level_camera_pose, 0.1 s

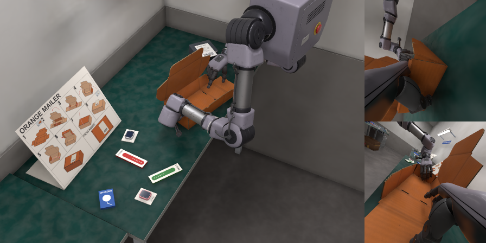R 161 1303 1561, -16 96 -22, -74 -26 -62, 68, tips 16 -8 123, 26 105 125, 5 43 74, -11 40 66, -27 37 60. L -31 1314 1334, -32 81 49, -74 11 -66, 29, tips 15 -33 122, 23 -79 125, 5 -76 125, -13 -71 122, -33 -72 109. Base. Camera 2112, 0 71 70, 100 0 0
R540826640484596478426474438068t500500500i500500500m500500500r500500500l500500500 L492829583468581549426511434029t500500500i500500500m500500500r500500500l500500500 B500500500

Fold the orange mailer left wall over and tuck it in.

R540828639481595475427469438065t493503500 L491829583468583545425507434015t500502500i499507499m500503500r500502500l499499500
